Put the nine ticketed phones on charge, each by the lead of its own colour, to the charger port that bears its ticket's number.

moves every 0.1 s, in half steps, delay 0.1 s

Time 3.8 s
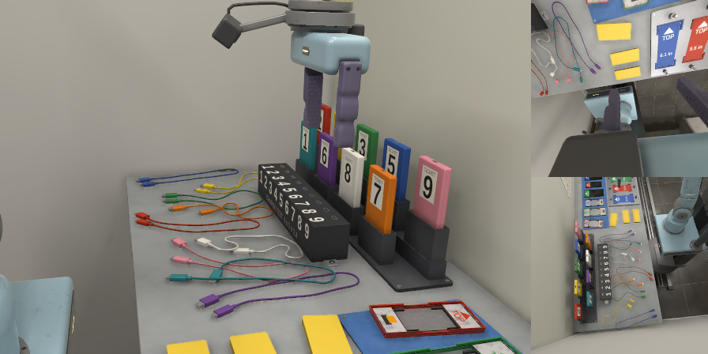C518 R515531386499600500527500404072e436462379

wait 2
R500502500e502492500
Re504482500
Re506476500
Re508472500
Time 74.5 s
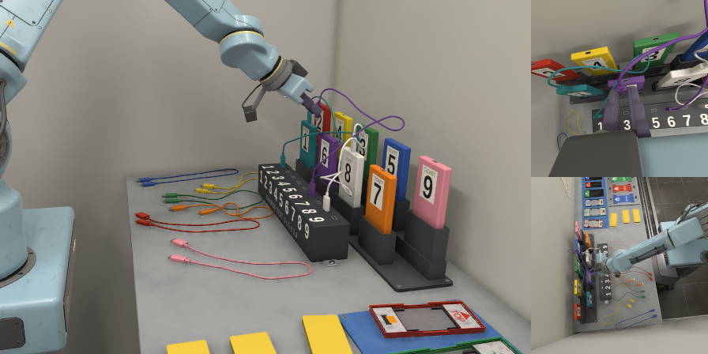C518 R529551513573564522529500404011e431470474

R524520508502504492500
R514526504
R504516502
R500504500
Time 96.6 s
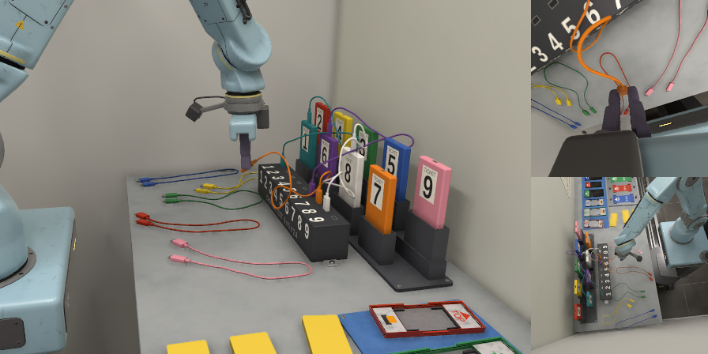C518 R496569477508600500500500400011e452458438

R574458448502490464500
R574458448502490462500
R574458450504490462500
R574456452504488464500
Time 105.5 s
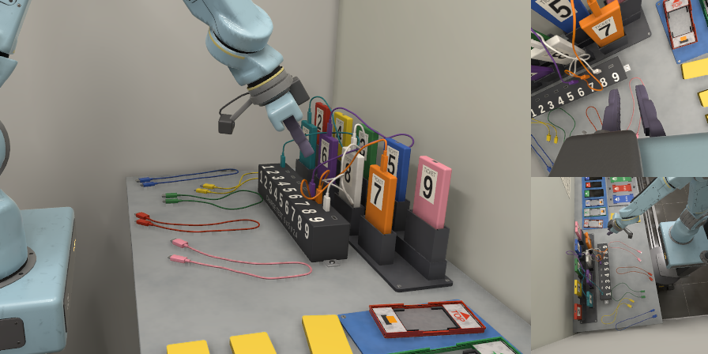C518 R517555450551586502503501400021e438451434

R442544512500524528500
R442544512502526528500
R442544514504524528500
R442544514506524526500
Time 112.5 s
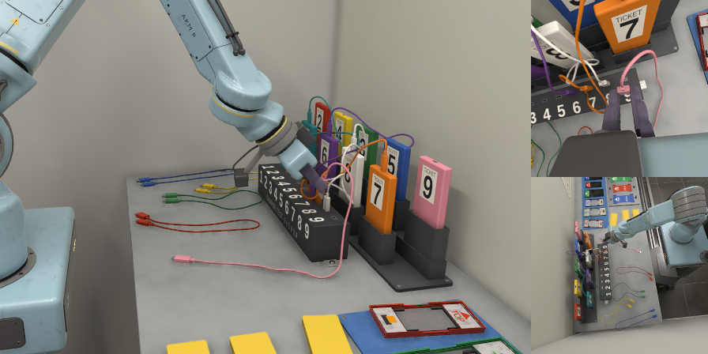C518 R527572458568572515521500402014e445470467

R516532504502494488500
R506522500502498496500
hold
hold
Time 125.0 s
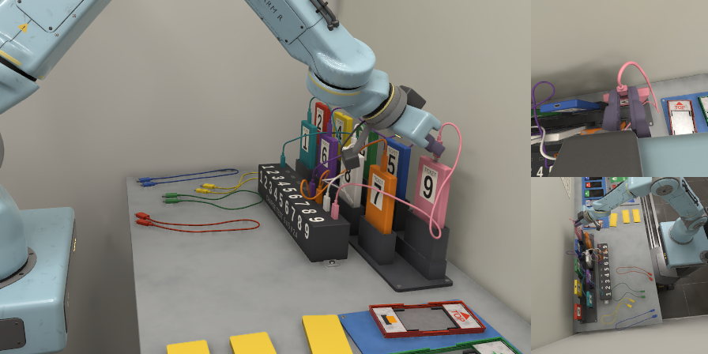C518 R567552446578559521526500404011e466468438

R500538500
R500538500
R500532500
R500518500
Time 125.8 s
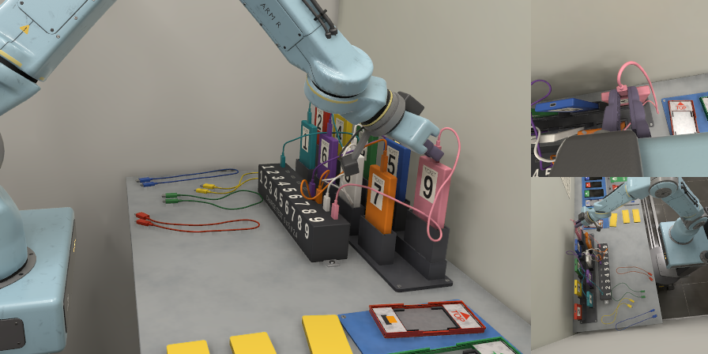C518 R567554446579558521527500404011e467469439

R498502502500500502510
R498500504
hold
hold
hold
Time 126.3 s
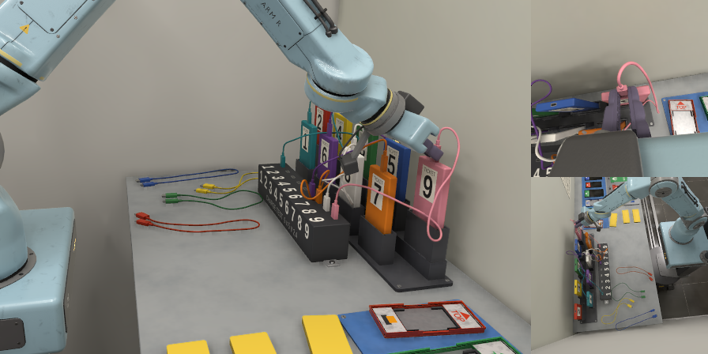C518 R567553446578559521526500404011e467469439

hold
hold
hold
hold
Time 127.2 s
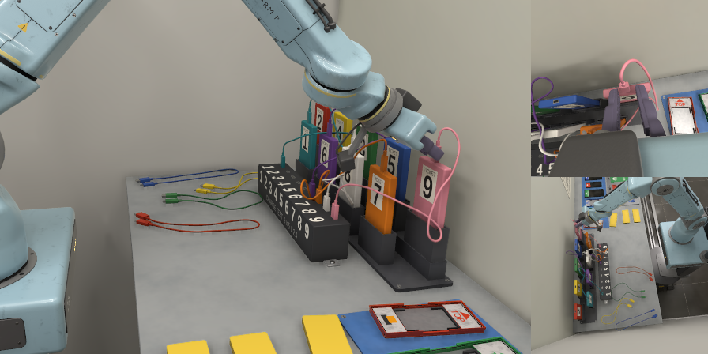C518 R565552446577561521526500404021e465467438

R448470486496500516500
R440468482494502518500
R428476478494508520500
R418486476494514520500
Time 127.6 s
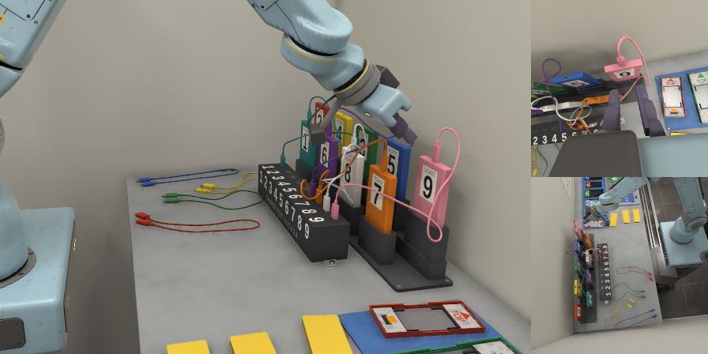C518 R552545442569570518525500403021e457458425

R408506492494518524500e452472478
R404528512496522526500e460482512
R406542532498524528500
R410546540498524526500
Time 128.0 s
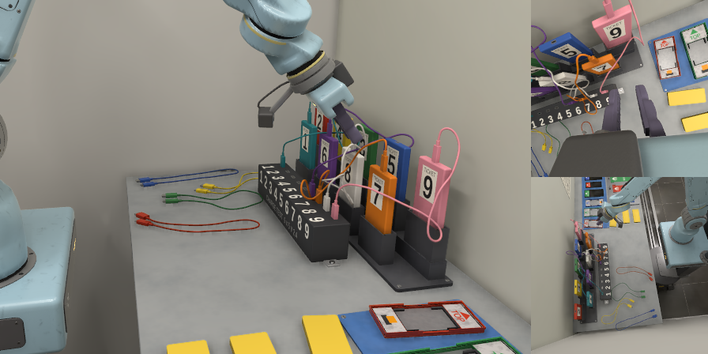C518 R532548442557582506510500400021e446451419

R414548546500524526500
R414548548500524526500
R414548548502524526500
R414548548502522526500
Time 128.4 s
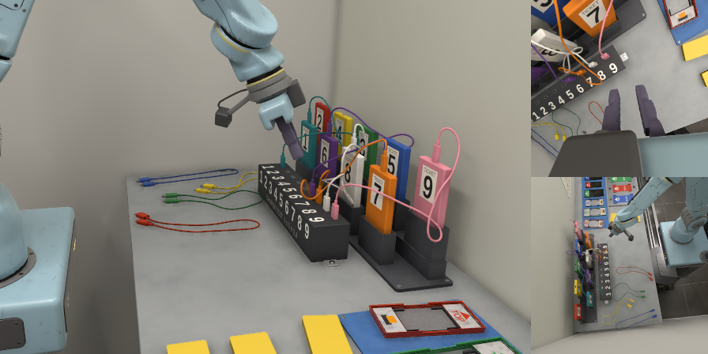C518 R513557452541591497492500400021e443451426

R412546550504522526500
R412544550506522526500
R414544548506522526500
R416546548506522524500
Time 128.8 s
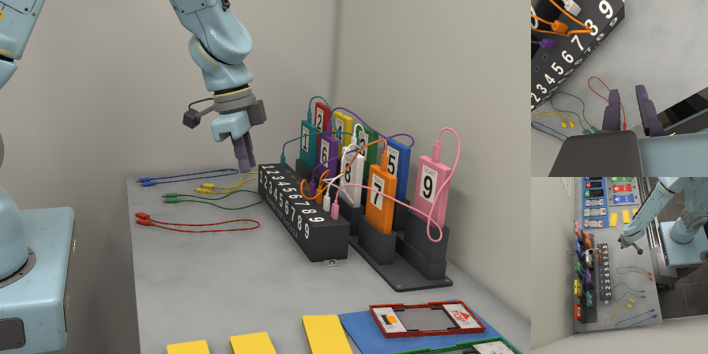C518 R494567463522597494474500403021e444453432

R414544550508524524500
R414542550510524524500
R416542550510522524500
R416542552512522522500
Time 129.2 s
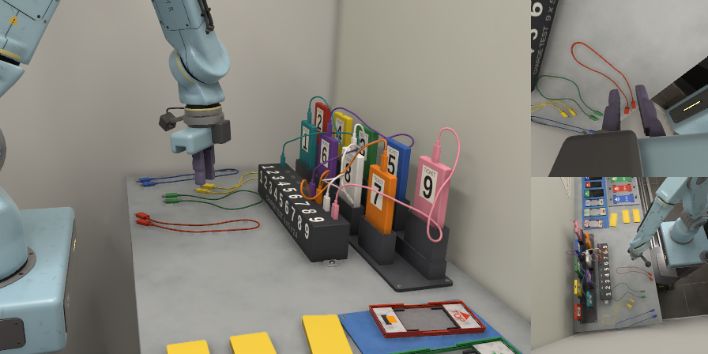C518 R475576474504600498457500410021e447456439

R414542552514522522500
R412540552514524522500
R420536550514522520500
R424534548514520518500
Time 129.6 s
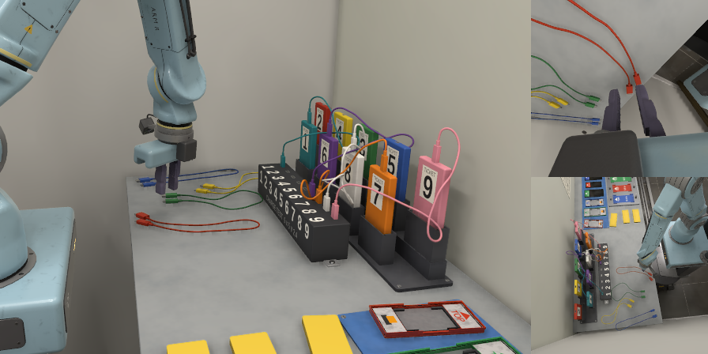C518 R457585485489599508442500419021e451461445

R442526538512516514500
R464516524508510510500
R482508512506504506500
R492504506504502502500
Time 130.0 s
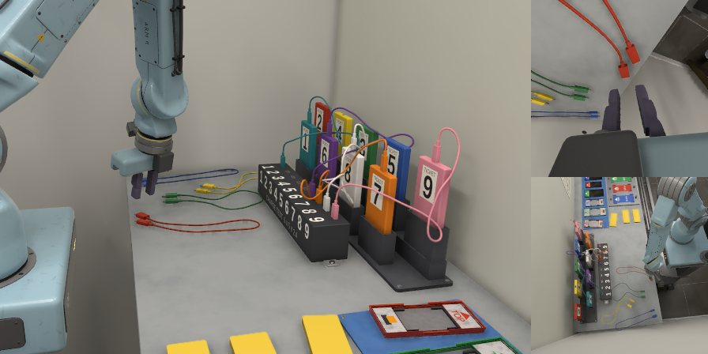C518 R446590492481597516434499425021e455466450

hold
hold
hold
hold
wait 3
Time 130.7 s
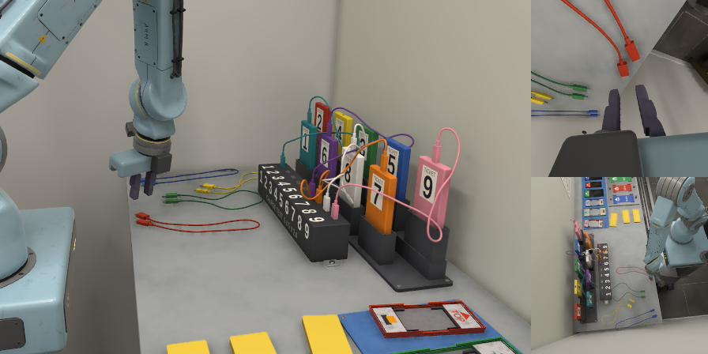C518 R445590493481597517433500426021e456466450

R500504502504500506500
R500510502510498512500
R504516500516496518500
R500518500520496524500
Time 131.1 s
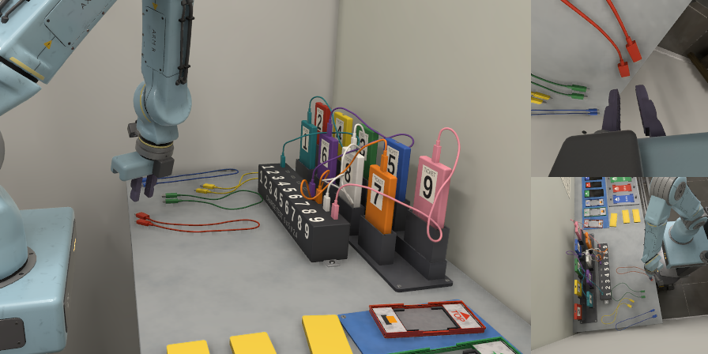C518 R445592493475594522434500425021e462469448

R502518502524496528500
R502518502524496528500
R502520502520496526500
R500522502516496520500
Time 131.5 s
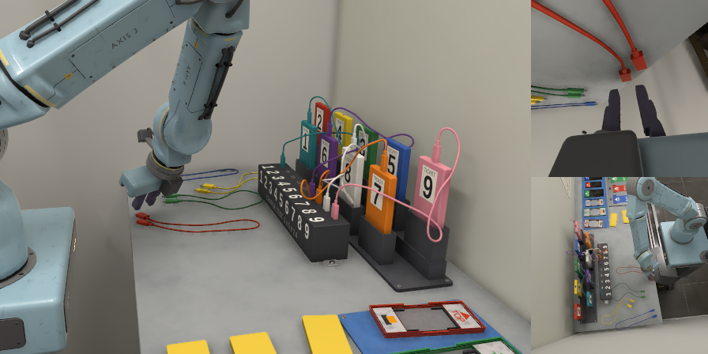C518 R445596493456582536436500423021e484485433

R500524500510498510500
R498524498504500504500
R498516500
hold
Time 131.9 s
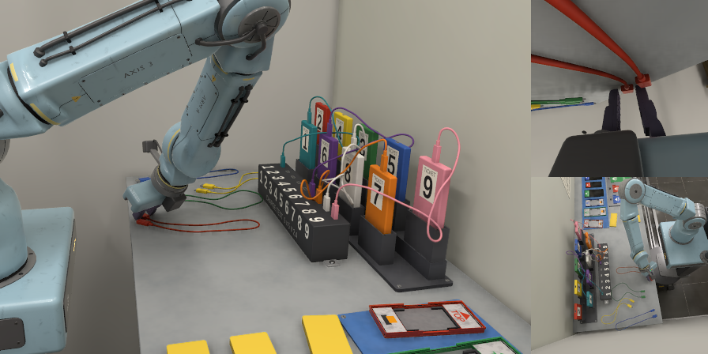C518 R445601493450576541437500422021e494498426

hold
R500504500500500500479
hold
R500504502500500498500
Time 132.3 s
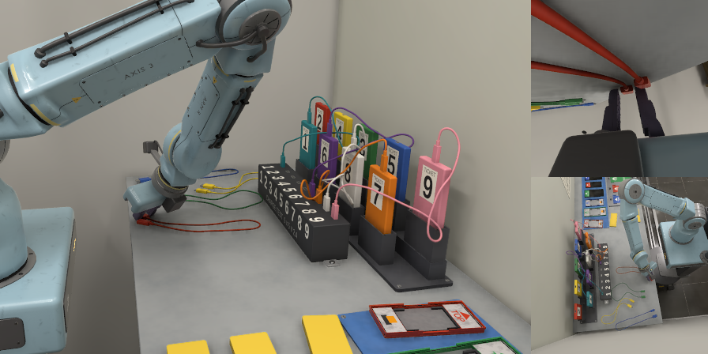C518 R445601493449576540437499422019e495499426

hold
hold
hold
hold
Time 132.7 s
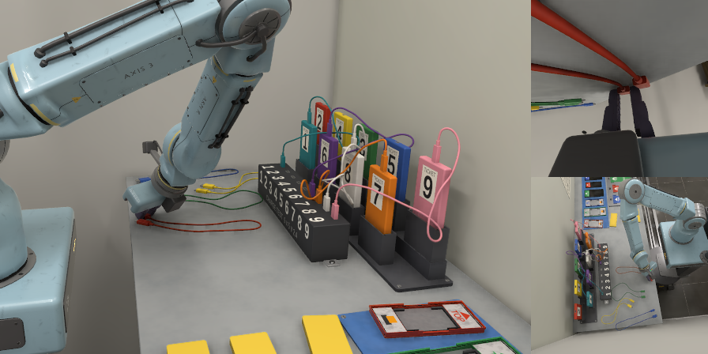C518 R445601493449576540438499422014e495499426

hold
R502494502496498494500
R504482502492494488500
R504468502488488484500e450430534
R512462502486484478500e436420538
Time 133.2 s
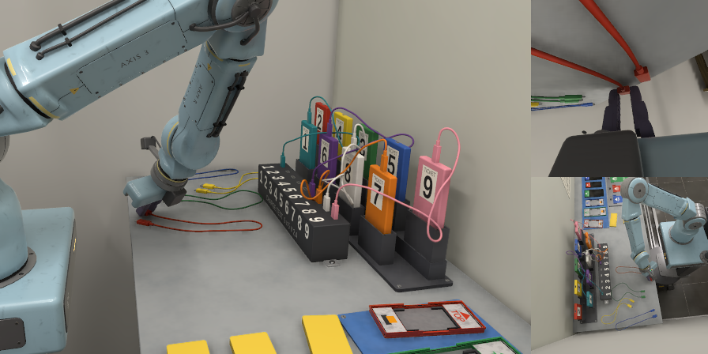C518 R445598493452581535440500420014e491494429

R520462506484482476500e426418544
R528464510484482474500e422428546
R536470514484482472500e428442544
R544476518486482472500e436458544
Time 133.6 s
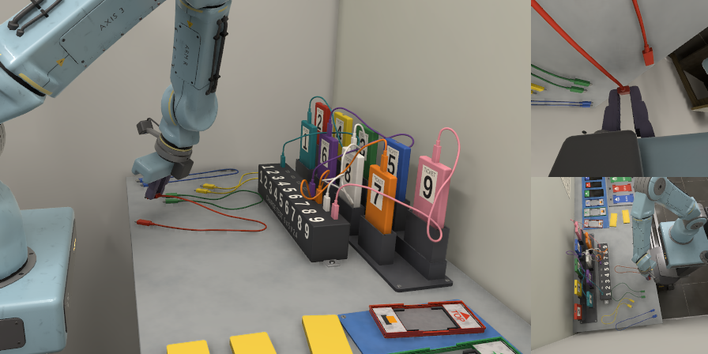C518 R451590495465591520452500412014e476477438

R550478522488482472500e440468544
R552480524488482472500e446476540
R552480524488482470500e452482538
R552480524490482470500
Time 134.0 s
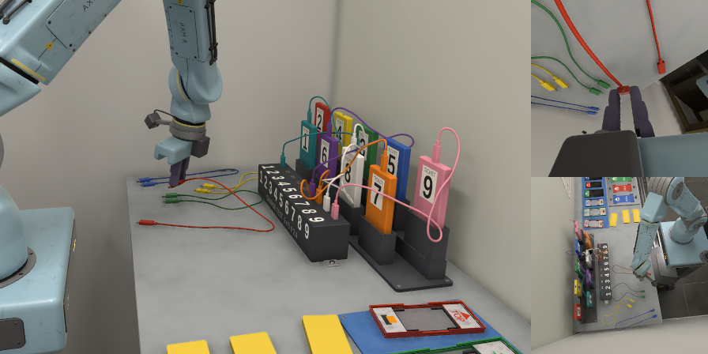C518 R462585499483598507465500406014e463470447

R552480524490482470500
R552480526492482470500
R552480526494482470500
R552480524494482470500
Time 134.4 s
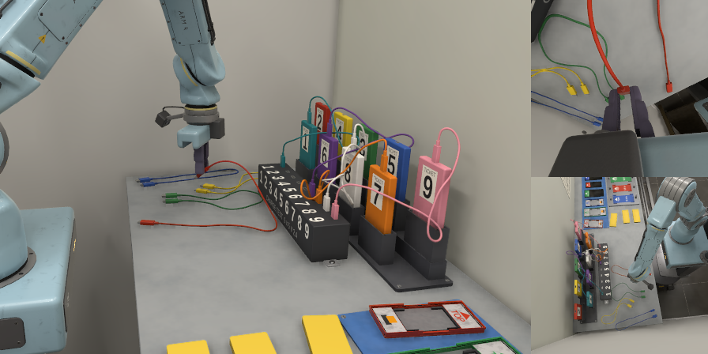C518 R473581505505600499478500402014e455467454

R552478526494482468500
R552478528496482468500
R552478526498482468500
R552478526500482468500
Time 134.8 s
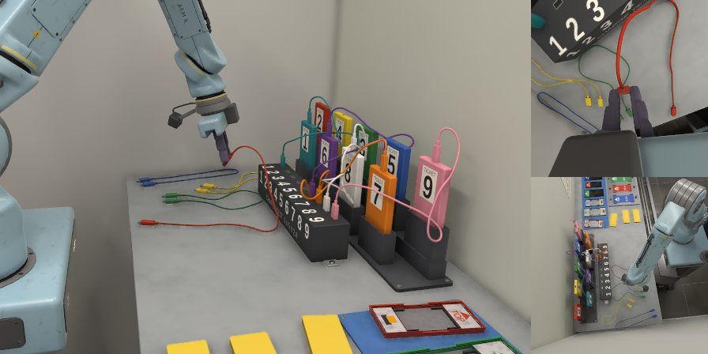C518 R485576510529596498492500400014e448467460

R552478526500482470500
R552480528500482470500
R554486526502482468500e480510526
R552492526504482468500
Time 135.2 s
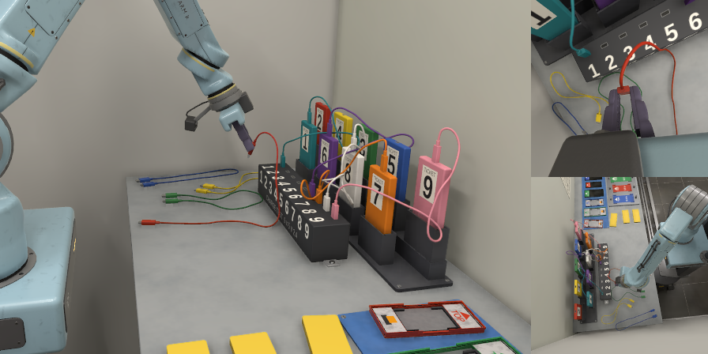C518 R497571516550587503506500400014e442468466

R554498524504482468500
R552504522506482470500
R544510516506484474500
R538514510504488480500
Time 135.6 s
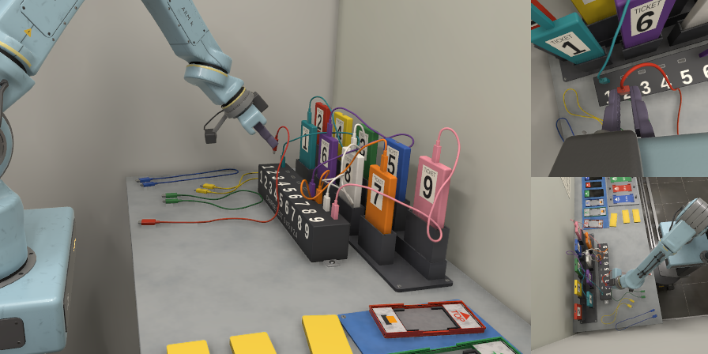C518 R509571521567573514520500402014e437472474

R530518510504490484500
R520528508504492488500e510528522
R510530502
R502518500
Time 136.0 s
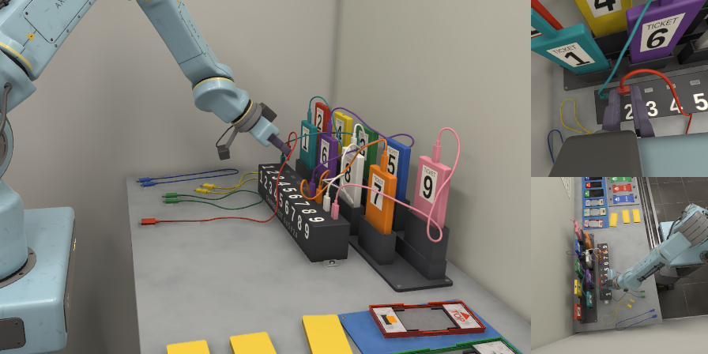C518 R514575523574565520526500404014e436478480

hold
R500500500
hold
hold
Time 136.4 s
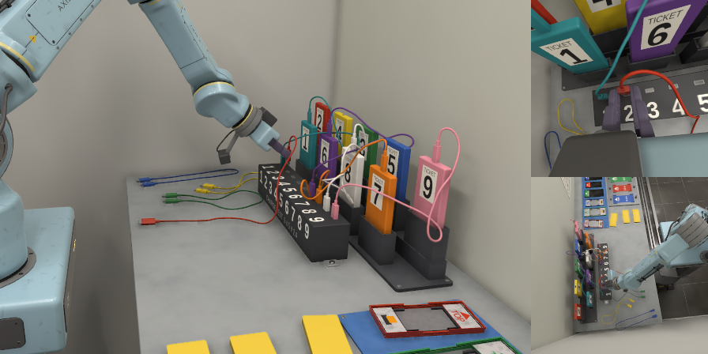C518 R515576523574564520526500404014e437479481

hold
hold
hold
hold
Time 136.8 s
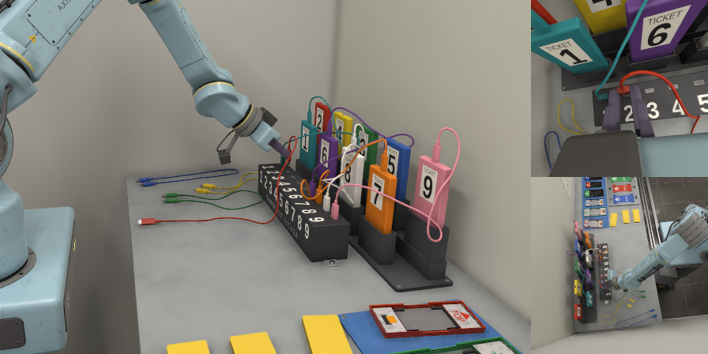C518 R515576523574564520526500404014e437479481

hold
R500512500
R500522498
R500522498
R500516498
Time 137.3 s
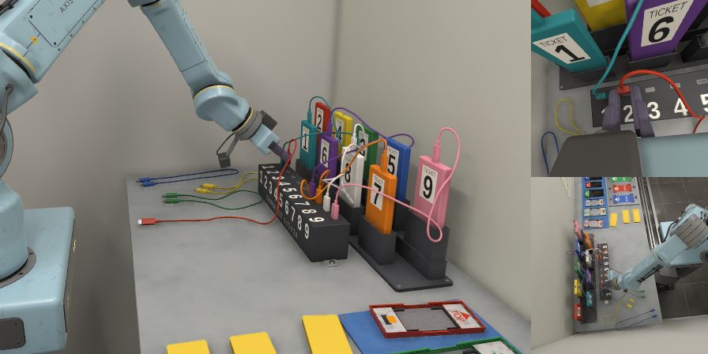C518 R515579523574564520526500404014e438481481

R500516500
R500520500
R500530500
R502538500
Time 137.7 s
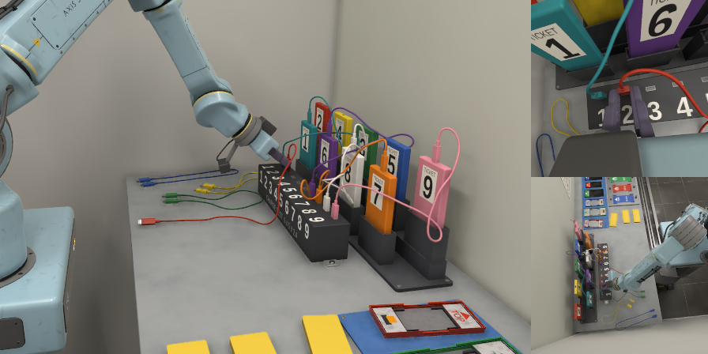C518 R515581523574563521526501404014e440482482

R502536500
hold
R500516500
R500504500e494498500
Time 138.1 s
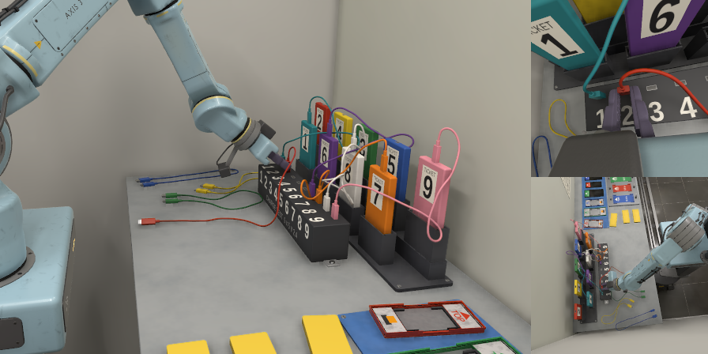C518 R515583523575562521526500404014e441484483

R500502500
hold
hold
R500500502500500500510
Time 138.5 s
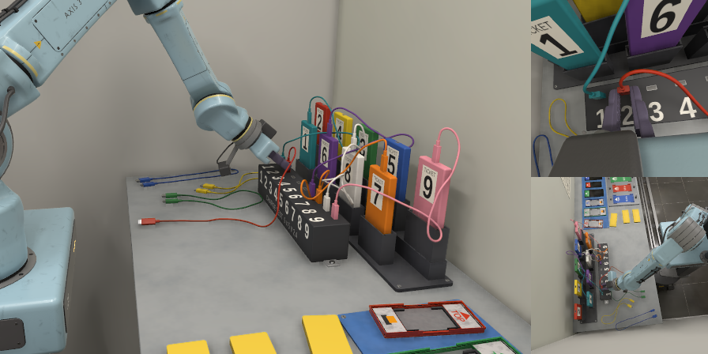C518 R515583523574564521526500404014e440483483

R498498504500500500507
hold
R500498502
hold
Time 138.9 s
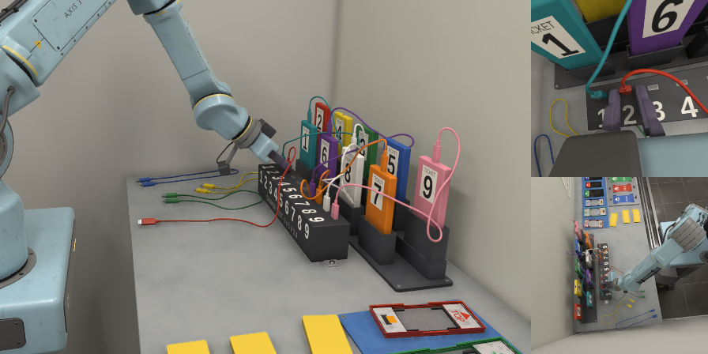C518 R514582523574564521526500404021e440483483

hold
hold
hold
R484488496498500504500
R468474490498500508500
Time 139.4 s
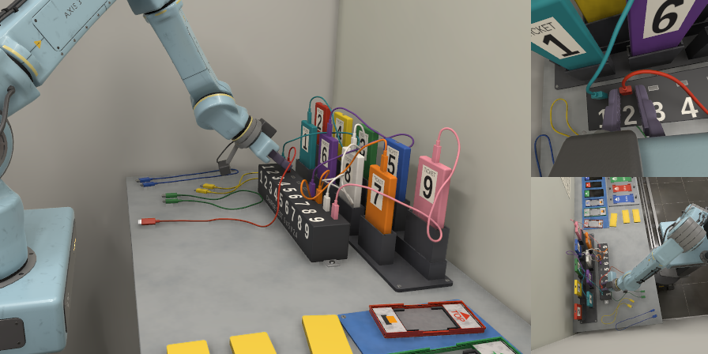C518 R514582523574564520526500404021e440483483

R448458484496500512500
R434450480494500516500
R420450476494500520500e464434446
R416464466494500524500e490436432
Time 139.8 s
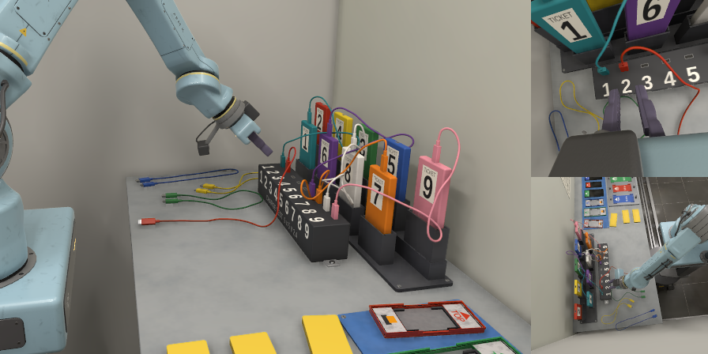C518 R502573520567572518527500404021e431473478

R418494454492502530500e506452438
R416522448490502534500
R418536448490502536500
R418538446490502536500
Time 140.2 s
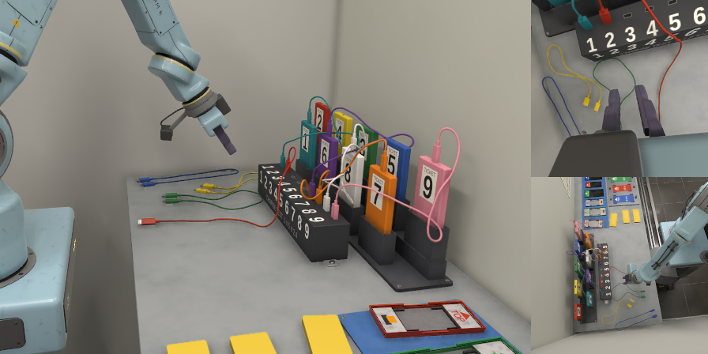C518 R483573510549586513525500403021e431463465

R418540444490502536500
R418540444490502536500
R420538446490502536500
R420538446490502536500
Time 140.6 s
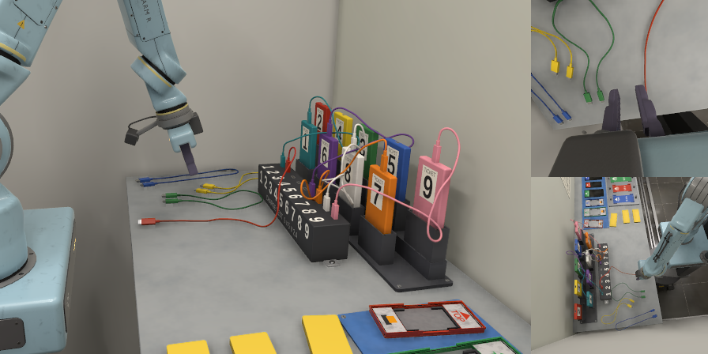C518 R465581498525597506523500403021e437460458

R424540448492502536500
R430538454492502534500
R448528466494502526500
R466520478496502516500
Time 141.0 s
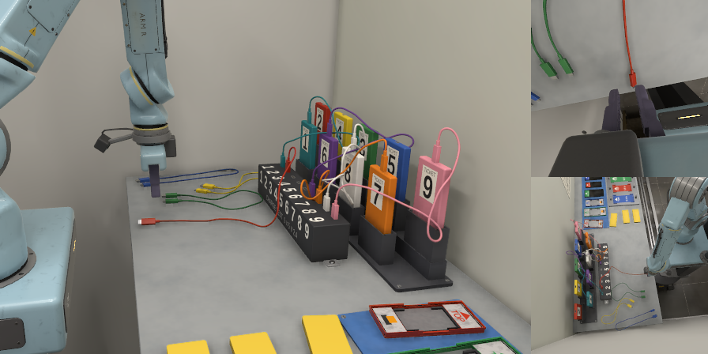C518 R450588488501600500522500402021e447463454

R480512488498500508500
R492506494498500504500
hold
hold
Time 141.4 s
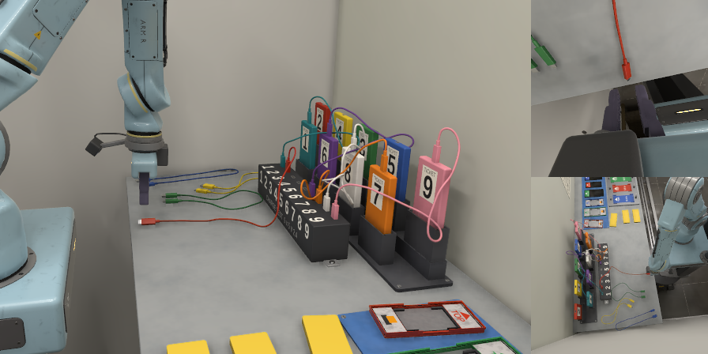C518 R446590486495600499521500402021e450464454

hold
R502502498498500506500
R502504496498500512500
R504508496496500520500
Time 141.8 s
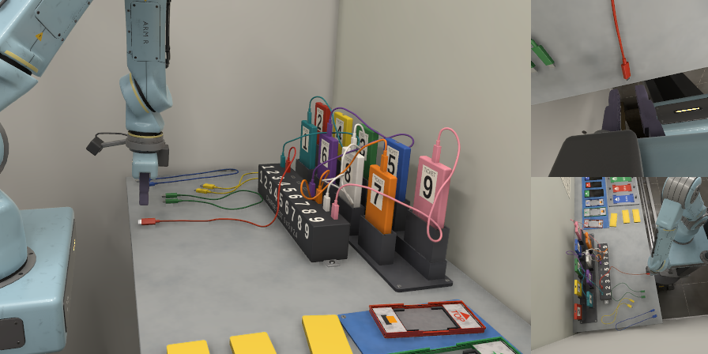C518 R446591486492600498521500402021e452465453

R502510494494500524500e582540466
R506512492494500528500e586548462
R504512492494500532500
R504512494492500532500
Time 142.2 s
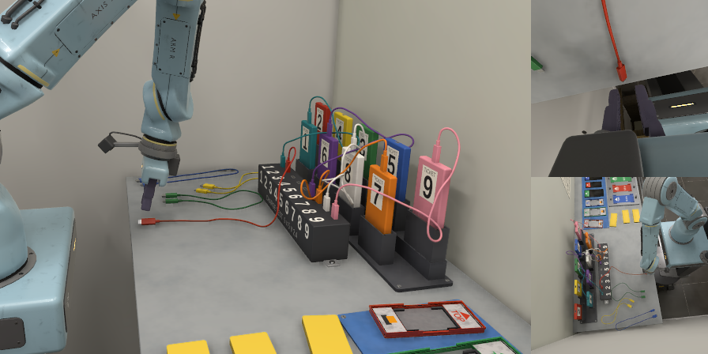C518 R447593484473596494521500402021e468473446

R504510492492500532500
R504510492494500532500
R504510492494500528500
R502508494496500522500
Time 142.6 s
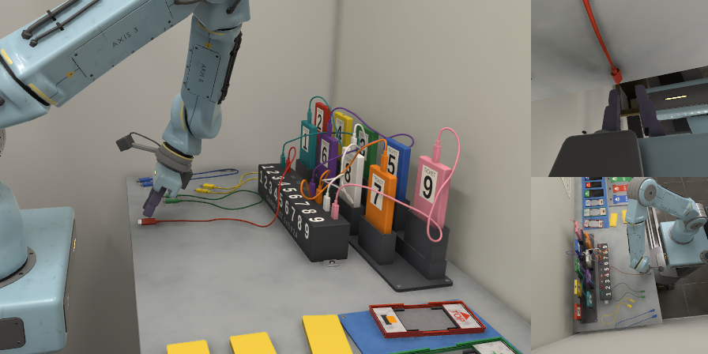C518 R448595483451586489521500402021e482485439

R500506498496500516500
R502512502
R500520506
R498518508500500500500
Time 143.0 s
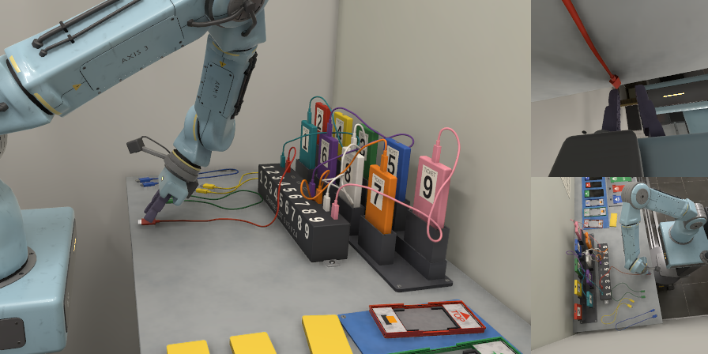C518 R448597483443581487521500402021e488493437

R498512506
hold
R500502500
R498498506
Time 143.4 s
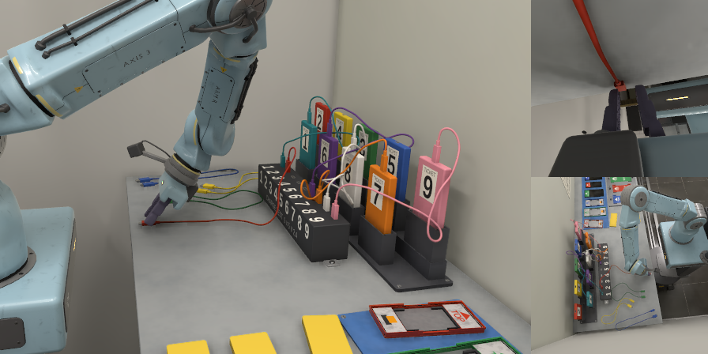C518 R448599484443581488521500402021e489495439

R496496512
R498506510
R500516502
R500514500
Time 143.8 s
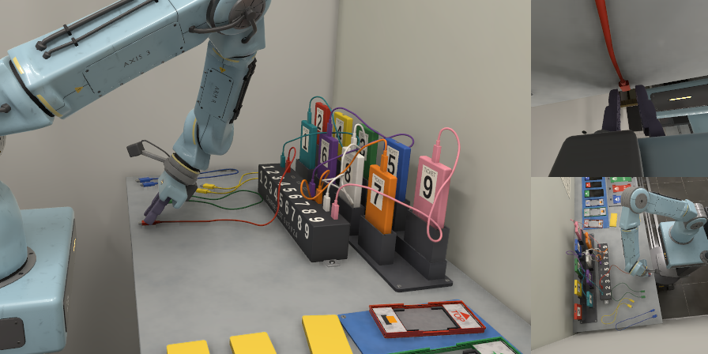C518 R447600485443581487521500402021e489495441

hold
hold
R500504500500500500490
R500504500500500500490
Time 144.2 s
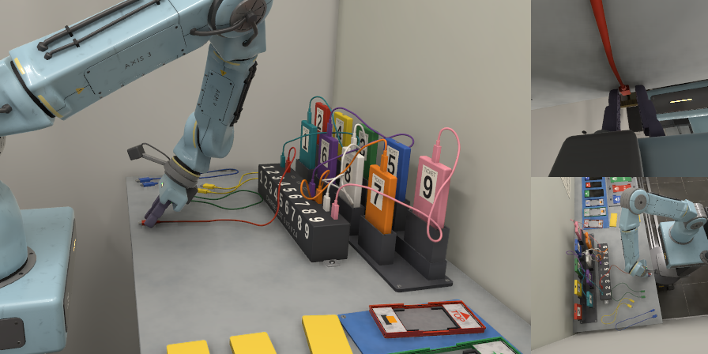C518 R447601485443581487521499402021e489496441

R500504500502500500490
R500504500502500500486
hold
hold
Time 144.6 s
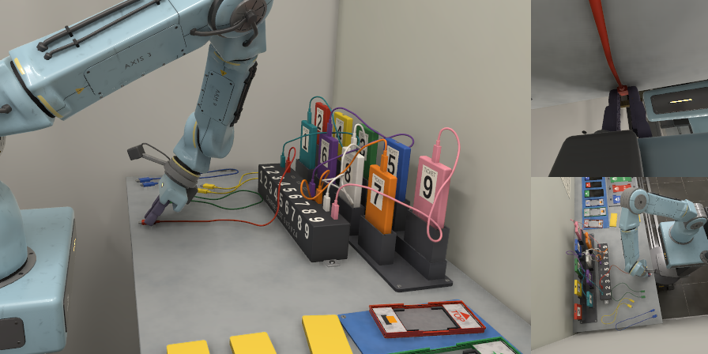C518 R447601485443581487521500402012e489496441

hold
hold
R500484502502500494500
R502464502504500488500e476454490
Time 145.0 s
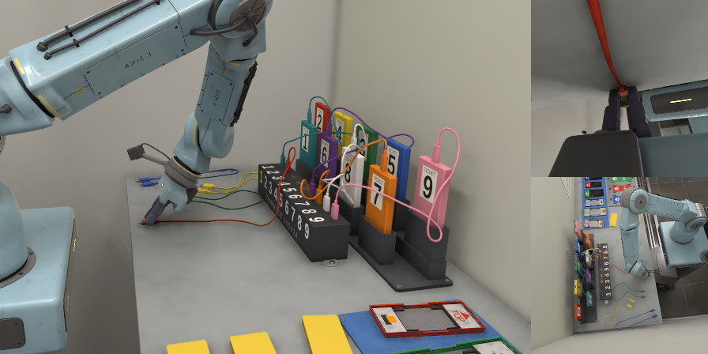C518 R447601485443581487521500402011e489496441

R506438506504500478500e456426486
R516422512506500472500
R526418526508500468500
R540426540508500466500
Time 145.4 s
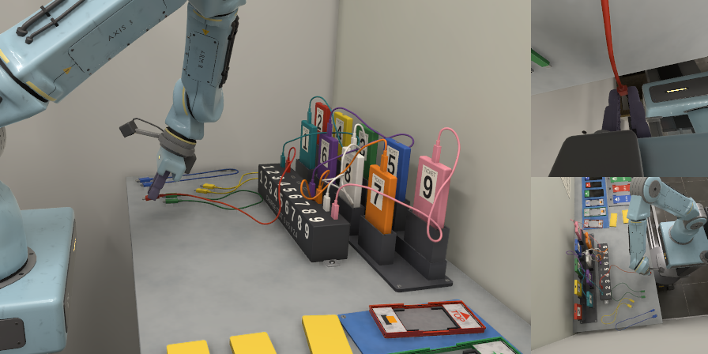C518 R450586487459591491521500402011e480482438

R552442554506500466500
R562452566508500468500
R566458570508500468500
R568460572508502468500
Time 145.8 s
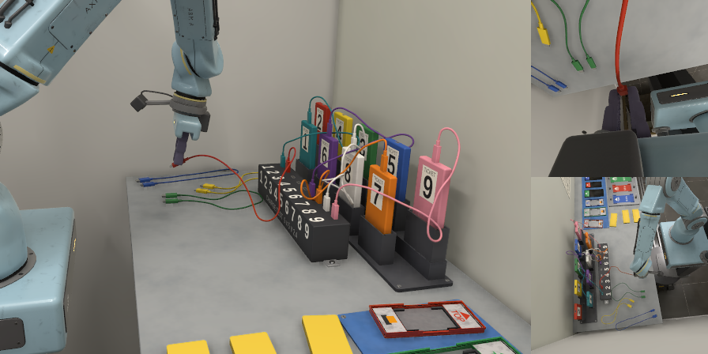C518 R462574500482598496521500402011e466469441

R568462572508502468500e474496532
R570462570506500468500e480502534
R570462572506500468500e480504538
R566460572508502466500e478506540
